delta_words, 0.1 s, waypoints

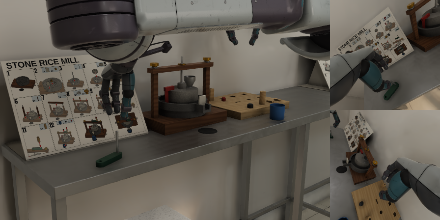R 305 125 1594, -1 100 1, -98 -1 20, 40, tips 21 28 153, 34 88 154, 10 88 155. L -130 280 1104, -2 100 3, 59 4 -81, 40, tips 21 -28 153, 34 -88 155, 9 -89 154. Base. Camera 419, 0 25 97, 100 0 0

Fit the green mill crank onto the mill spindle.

R right 0 open 1t500500500i500500500m500500500 L left 27 down 28 near 43 ccw 16 close 1t500500500i500499500m500500500 B500500500
